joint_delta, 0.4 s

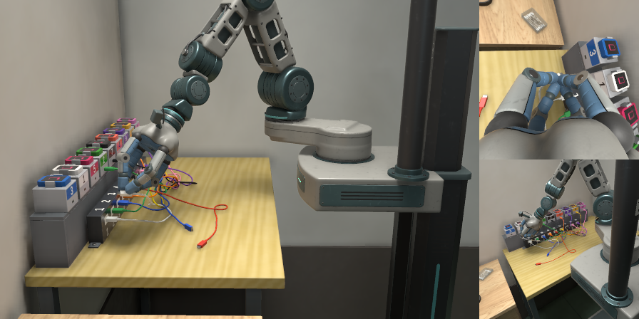R joints 27 -63 18 131 -12 -14 87, 551 257 138, 45 57 -69, 69 -71 -13, 7, tips 0 -15 157, 8 0 157, 0 11 158, -8 0 156. Torso joints 592. Base. Camera 267 1257 479, 5 -96 -27, -100 -5 0

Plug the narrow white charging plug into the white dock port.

R540496535486509425629493t500512493i483500489m500480488r516500490 B500500500
